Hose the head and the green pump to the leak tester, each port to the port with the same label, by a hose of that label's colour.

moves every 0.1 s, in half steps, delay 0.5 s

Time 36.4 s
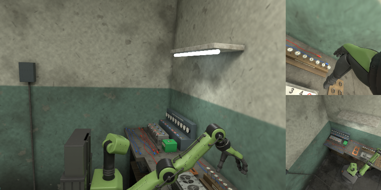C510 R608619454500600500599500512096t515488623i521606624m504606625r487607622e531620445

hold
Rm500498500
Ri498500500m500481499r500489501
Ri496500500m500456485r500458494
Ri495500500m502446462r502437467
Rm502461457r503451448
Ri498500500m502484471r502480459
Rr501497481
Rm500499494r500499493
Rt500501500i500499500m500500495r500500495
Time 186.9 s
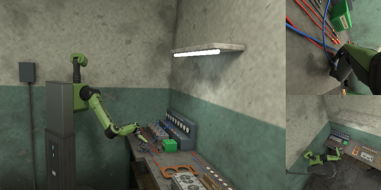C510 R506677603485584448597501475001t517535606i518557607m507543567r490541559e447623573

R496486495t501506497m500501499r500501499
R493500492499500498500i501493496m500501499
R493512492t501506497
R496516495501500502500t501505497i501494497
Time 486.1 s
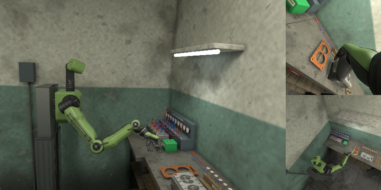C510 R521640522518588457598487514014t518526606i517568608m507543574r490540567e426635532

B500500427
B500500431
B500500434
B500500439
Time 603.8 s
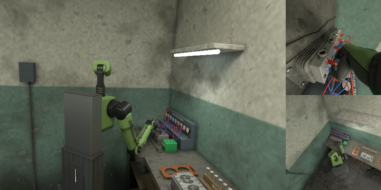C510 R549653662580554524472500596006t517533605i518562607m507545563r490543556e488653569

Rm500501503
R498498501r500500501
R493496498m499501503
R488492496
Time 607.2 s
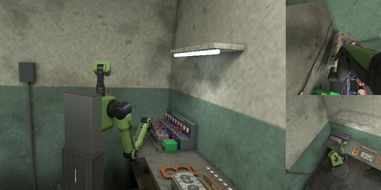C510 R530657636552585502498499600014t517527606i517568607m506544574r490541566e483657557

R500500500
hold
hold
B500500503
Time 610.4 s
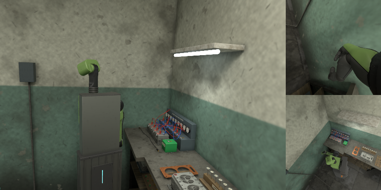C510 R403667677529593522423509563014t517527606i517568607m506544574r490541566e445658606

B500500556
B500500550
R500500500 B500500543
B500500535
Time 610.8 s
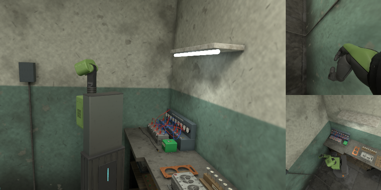C510 R377667670524593527411509545014t517527606i517568607m506544574r490541566e433658610

B500500528
B500500521
R500500500 B500500515
R503500501
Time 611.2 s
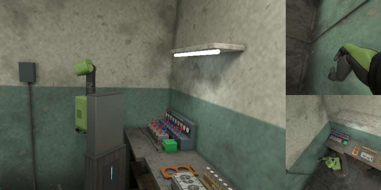C510 R358667662519593531405509531014t517527606i517568607m506544574r490541566e424658611

B506501502
B518500499
B534500499
B548500497
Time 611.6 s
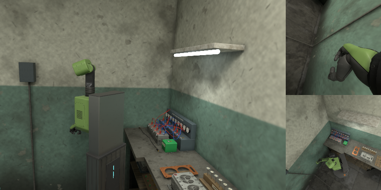C510 R350667656517593532403509524014t517527606i517568607m506544574r490541566e420658611

B558500499
B562500499
B560500499
B554500499
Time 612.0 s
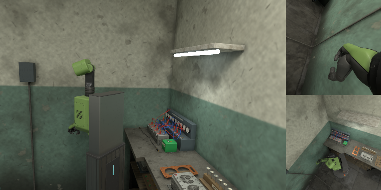C510 R346666658516593533403509523014t517527606i517568607m506544574r490541566e414658614

B544500500
B530500500
B514500500
B502500497
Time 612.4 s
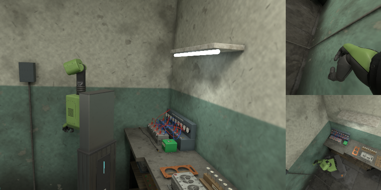C510 R325667670516593532403509523014t517527606i517568607m506544574r490541566e393658627

R505496496 B498500492
B499500485
B500500477
B501500468
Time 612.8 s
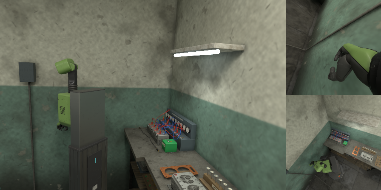C510 R311667679517593532403510523014t517527606i517568607m506544574r490541566e382658634

B500500460
B500500453
R503500501 B500500447
B501500441
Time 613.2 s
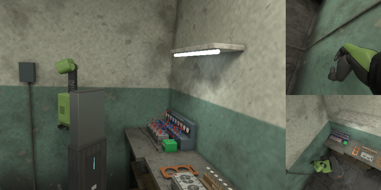C510 R315667680517593532404509526014t517527606i517568607m506544574r490541566e385658633

B500500435
B500500430
B500500425
B500500421
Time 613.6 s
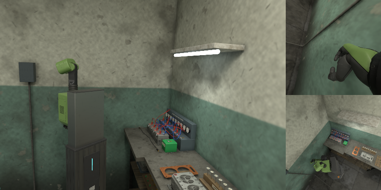C510 R329667688521593530408509537014t517527606i517568607m506544574r490541566e393658633

R500500500500502500500 B500500418
B500500415
B500500413
B500500412
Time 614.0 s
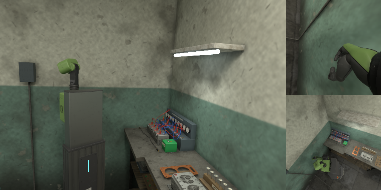C510 R352667696526593525416509554014t517527606i517568607m506544574r490541566e405658630

B500500411
B500500410
B500500410
B500500412
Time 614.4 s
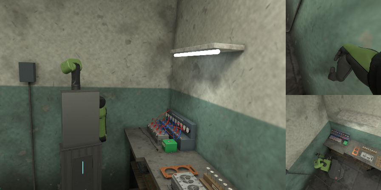C510 R382667700531593518432509572014t517527606i517568607m506544574r490541566e419658623

B500500414
B501500416
B501500420
B500500424
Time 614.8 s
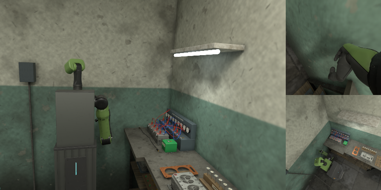C510 R415667697535593509452509587014t517527606i517568607m506544574r490541566e431658613

B500500428
B500500433
B500500439
B500500445
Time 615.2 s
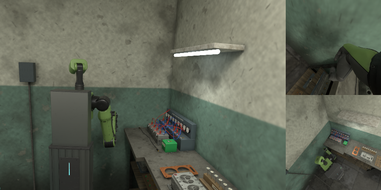C510 R445667685536593501475509596014t517527606i517568607m506544574r490541566e440658601

B500500451
B500500458
B500500465
B500500473
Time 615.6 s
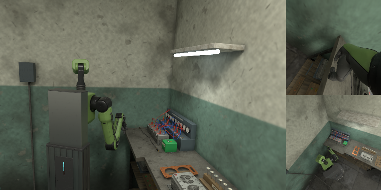C510 R466667671535593493494509599014t517527606i517568607m506544574r490541566e444658589

R499500503500498500500 B500500480
B500500488
hold
hold
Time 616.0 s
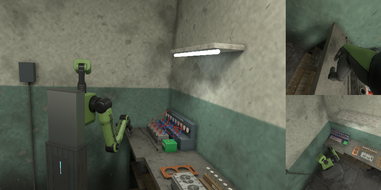C510 R479667659534593489508509599014t517527606i517568607m506544574r490541566e446658581

hold
R524498484498514501500 B500500500
R553496464496528500500
R581498438495544498500
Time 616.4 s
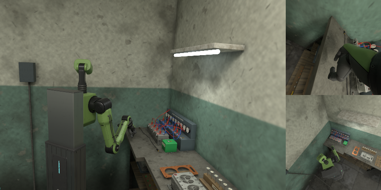C510 R483667654534593487512509599014t517527606i517568607m506544574r490541566e446658579

R595500419496554495500
R603500412497558493500
R608498414496556489500
R613490421497556486500
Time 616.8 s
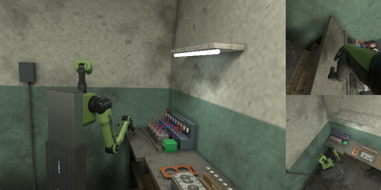C510 R486667652533593484518510598014t517527606i517568607m506544574r490541566e451657577

R616482424498556484500
R617482426502556482500
R609490429503552481500
R577508446506536487500
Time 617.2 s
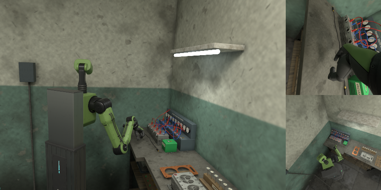C510 R505667636528591471553511584014t517527606i517568607m506544574r490541566e469650564

R541524469504520494500
R516522485
R505510496
R502504499500500500500
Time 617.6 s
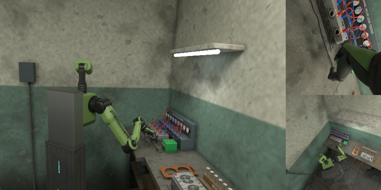C510 R528664620524589460582504557014t517527606i517568607m506544574r490541566e484639555

hold
hold
Ri499501501
R501504502
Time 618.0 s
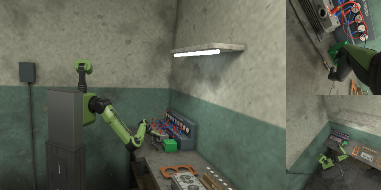C510 R536667614522589459589499546014t517527606i517567607m506544574r490541566e486636552

R501516504501500502500
R501528504501498504500
R500540504502498506500
R500544504500498506500i500502500
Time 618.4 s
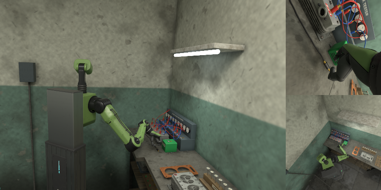C510 R536667614522589459589499546014t517527606i517567608m506544574r490541566e486636551

R500536504500498506500
R500522504
R500512504
R500508504i499502499
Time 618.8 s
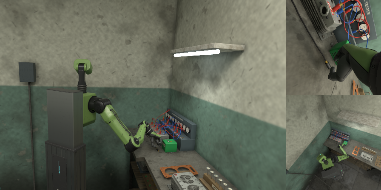C510 R536672614522589461588499547013t517527606i517567608m506544574r490541566e485637550

hold
hold
R501506504
hold
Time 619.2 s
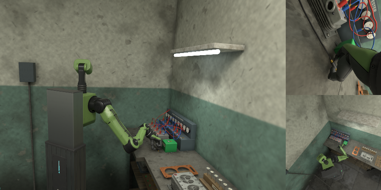C510 R536676614520590461588501548013t517527606i517567608m506544574r490541566e483638550

Ri499503500
R500508504
Rt500504500i500498501
R500508504t500505500i500496501
R500506504
Ri501495500
Ri501495500
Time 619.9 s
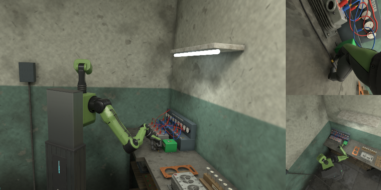C510 R536677614521590462588500548014t517527606i517567607m506544574r490541566e483638550

Rt501501500i501495500
Rt500502500i500495500
Rt500503500i500498500
Rt501503498i501496498
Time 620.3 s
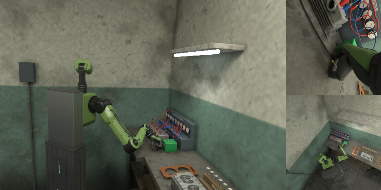C510 R537677614520590461588501548007t517532606i518564608m506544574r490541566e483639550

Rt502513492i503487492m500500497r500500498
Rt503521486i504480486r500500497
R497504499500500500500t503523485i503479486m500500497r500500497
Rt504524485i502478486m500500497r500500497
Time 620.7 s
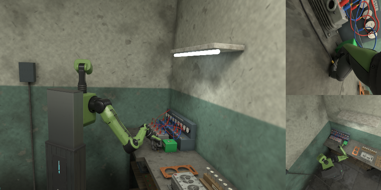C510 R537677615520590461588501548004t517533607i518559608m506544574r490541566e483639551

Rm500500497r500500497
Rm500500497r500500497
Ri505478484m500500497r500500497
hold
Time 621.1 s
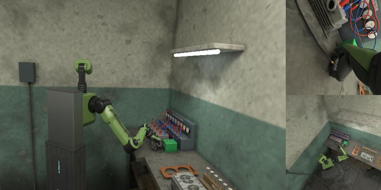C510 R536677615519590462588501547001t517535605i520558606m506544571r490541563e483639551

Rm500500497r500501498
hold
R500502500m500501497r500501498
R500496500
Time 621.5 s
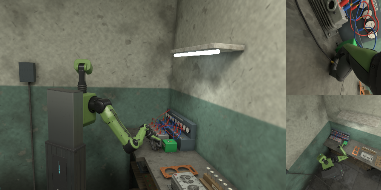C510 R536677615520590462588501547000t518535605i519558607m506544567r490541559e483639551

R498486501
R491466504499502498500t503522486i505479485r500501499
R476450510503504497500t503518489i504482488m500501499
R446458528518508502500t502513492i503486491m500501498r500501498
R426478547535514508500t502509495i502489494r499501499
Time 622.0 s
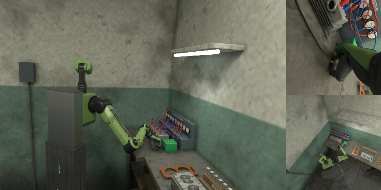C510 R536677615519590462588501547001t518536605i518558607m506545563r490542557e483639551

R456468563546520503500
R511440571550526495500m500499501r500500501
R550418573548528490500
R560414564546528491500
